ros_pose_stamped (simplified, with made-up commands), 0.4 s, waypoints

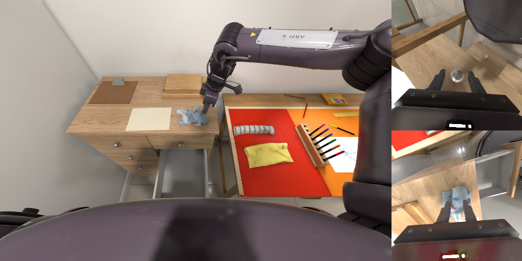R 538 -44 992, 4 20 -98, -98 20 0, 30. L 125 81 606, 66 -49 -57, 0 75 -66, 56. Base. Head 0 56. Camera 125 0 1424, 56 0 -83, 0 -100 0
right_pose: {position: {x: 0.5382, y: -0.0437, z: 0.9917}, orientation: {x: -0.628, y: 0.772, z: 0.065, w: 0.081}}
right_gripper: {position: 0.0299}
left_pose: {position: {x: 0.1251, y: 0.0810, z: 0.6058}, orientation: {x: -0.125, y: 0.876, z: -0.328, w: 0.330}}
left_gripper: {position: 0.0556}
base: {forward: 0.0000, left: 0.0000, turn_left: 0.000}
head: {pan: 0.000, tilt: 0.977}

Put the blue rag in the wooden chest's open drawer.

right_pose: {position: {x: 0.5383, y: -0.0437, z: 0.9909}, orientation: {x: -0.628, y: 0.772, z: 0.065, w: 0.080}}
left_pose: {position: {x: 0.0955, y: 0.1025, z: 0.6361}, orientation: {x: -0.125, y: 0.876, z: -0.329, w: 0.330}}
base: {forward: -0.0001, left: 0.0000, turn_left: 0.000}
head: {pan: -0.003, tilt: 0.977}
